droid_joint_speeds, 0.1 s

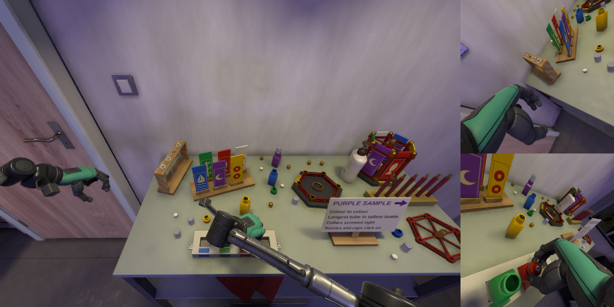R joints 22 13 -62 95 -10 -107 106, 376 -51 884, -1 -1 -100, 64 -77 0, 21, tips 16 28 124, 24 65 125, 6 64 125, -10 41 57, -22 41 51. L joints 40 74 -57 76 109 -41 -47, 484 459 969, 1 0 -100, -86 50 -1, 39, tips 15 -20 124, 24 -74 126, 6 -73 125, -10 -40 66, -21 -39 60. Torso joints 422. Base. Head 0 40. Camera 87 0 1490, 76 0 -65, 0 -100 0

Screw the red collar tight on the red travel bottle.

[-0.03, 0.08, 0.02, 0.09, 0.05, 0.10, -0.05, 0.92, -0.001, -0.100, 0.020, 0.010, 0.060, 0.010, 0.008, 0.050, 0.010, 0.001, -0.012, 0.012, -0.004, -0.010, 0.012, 0.00, 0.01, 0.00, 0.01, -0.01, 0.00, 0.01, 0.60, 0.000, 0.000, 0.000, 0.000, 0.000, 0.000, 0.000, 0.000, 0.000, 0.000, 0.000, 0.000, 0.000, 0.000, 0.000, 0.000, 0.000, 0.000, 0.00, 0.00, 0.00]
